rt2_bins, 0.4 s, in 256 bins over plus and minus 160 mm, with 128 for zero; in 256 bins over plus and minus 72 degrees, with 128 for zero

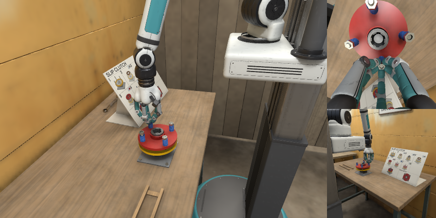R 431 215 130, 0 0 -100, 96 -27 0, 14, tips 0 -15 147, 15 -4 148, 8 13 147, -9 12 147, -14 -4 147. Base. Camera 146 864 591, 28 -81 -51, -95 -30 -4

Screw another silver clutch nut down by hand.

0 129 128 128 128 127 48 255 128 128 128 128 128 128 128 128 128 128 128 128 128 128 128 128 128 128
